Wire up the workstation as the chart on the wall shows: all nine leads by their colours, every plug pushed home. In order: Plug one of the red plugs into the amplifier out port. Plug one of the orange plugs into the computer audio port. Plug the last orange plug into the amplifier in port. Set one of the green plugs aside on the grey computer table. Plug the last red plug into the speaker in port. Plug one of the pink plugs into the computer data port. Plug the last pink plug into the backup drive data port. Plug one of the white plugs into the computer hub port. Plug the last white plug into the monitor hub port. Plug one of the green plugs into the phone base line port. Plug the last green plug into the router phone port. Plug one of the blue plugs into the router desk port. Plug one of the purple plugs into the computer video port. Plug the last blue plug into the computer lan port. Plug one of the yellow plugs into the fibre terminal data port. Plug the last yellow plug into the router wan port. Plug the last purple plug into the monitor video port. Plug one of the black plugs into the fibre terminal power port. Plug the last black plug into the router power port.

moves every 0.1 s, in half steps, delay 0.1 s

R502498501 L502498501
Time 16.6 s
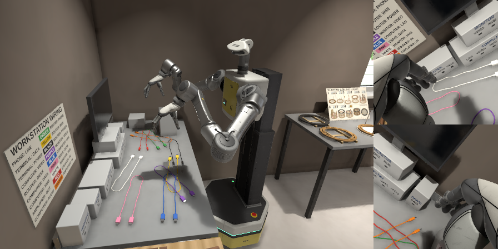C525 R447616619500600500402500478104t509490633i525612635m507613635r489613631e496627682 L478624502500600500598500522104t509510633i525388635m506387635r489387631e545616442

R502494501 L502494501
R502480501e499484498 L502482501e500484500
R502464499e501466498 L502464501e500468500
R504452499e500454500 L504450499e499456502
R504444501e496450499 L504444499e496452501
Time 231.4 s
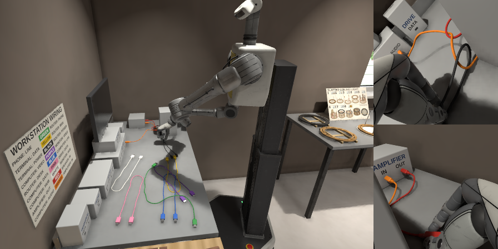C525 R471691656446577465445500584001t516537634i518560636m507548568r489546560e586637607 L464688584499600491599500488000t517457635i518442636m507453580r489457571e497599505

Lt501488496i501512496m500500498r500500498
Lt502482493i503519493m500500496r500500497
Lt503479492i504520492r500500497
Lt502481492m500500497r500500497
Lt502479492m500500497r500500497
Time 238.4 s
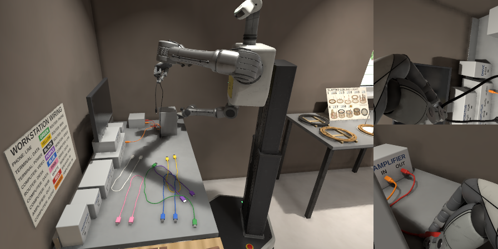C525 R471691656446577465445500584001t516537634i518560635m507548568r489546560e586637607 L458581592474580446590500457000t517457635i518444636m507451568r489453560e481531519

Rt503511497 L499436510490502505500t502479492
Rt503511497 L497436510490502507500t502479492e523458525
Rt503511497 L497434512490502507500t502479492
Rt503511497 L499438512490502507500t502479492e523474525
Rt503511497 L500462506t502479492e513494517
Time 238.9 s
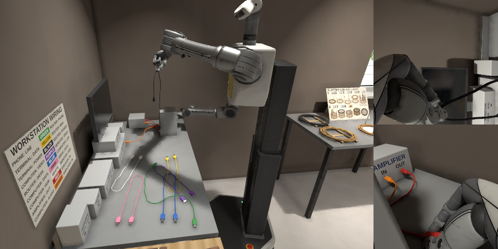C525 R471691656446577465445500584001t516537634i517560635m507548568r489546560e586638607 L457564595469573439589500455000t517457635i518444636m507451568r489453560e487520525

L502486498498500502500t502479492
Lt502479492
Rt503513496i502487495 Lt502479492
Rt503511497i502488496 Lt502479492
Rt503511497 Lt502479492
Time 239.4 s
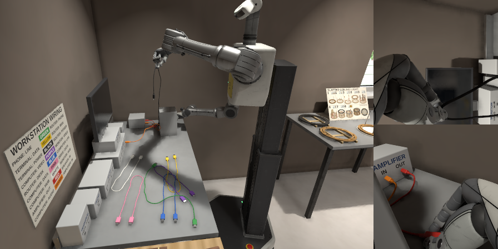C525 R471691656446577465445500584001t516537634i517560635m507548568r489546560e586637607 L457561596468572438589501455000t517457635i518444636m507451568r489453560e488519526

Rt503511497 Lt502479492
Lt502479492
L504498496t502479492
Lt502479492
Lt502479492
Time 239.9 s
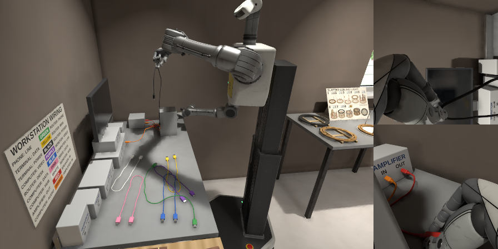C525 R471691656446577465445500584001t516537634i517560635m507548568r489546560e586637607 L457561596468572438589501455000t517457635i518444636m507451568r489453560e488519526

Lt502479492
Lt502479492
Lt502479492
Lt502479492
L499496490506504496500t502479492
L495494478512508493500t502479492e476486461
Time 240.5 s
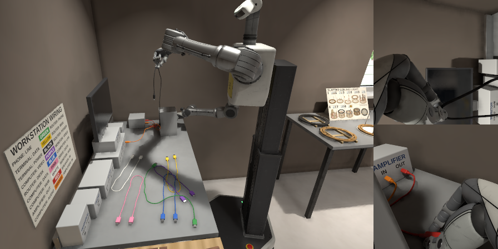C525 R471691656446577465445500584001t516537634i517560635m507548568r489546560e586637607 L457561596468572439589500455000t517457635i518444636m507451568r489453560e488519526

Rt503514496i503485494 L490492464516512491500t502479492e467474438
Rt503517495i503482493 L490490456519514487500t502479492e464466422
Rt503511497i502488495 L491492450523514485500t502479492e463468410
L495492444523514483500t502479492e461486402
L503494436521510483500t502479492e463504402
